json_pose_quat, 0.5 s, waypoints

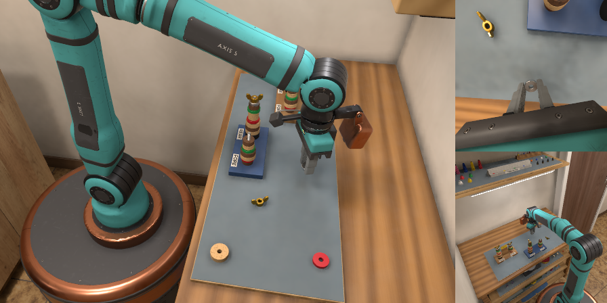R 613 -90 69, 1 0 -100, -26 96 0, 24. Camera 496 -712 712, -8 70 -71, 99 12 0
{"arm": {"position": [0.613, -0.090, 0.069], "rotation": [0.003, -0.132, 0.991, -0.001], "gripper": 0.024}}

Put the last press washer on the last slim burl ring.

{"arm": {"position": [0.497, -0.066, 0.156], "rotation": [0.003, -0.128, 0.992, 0.000], "gripper": 0.014}}
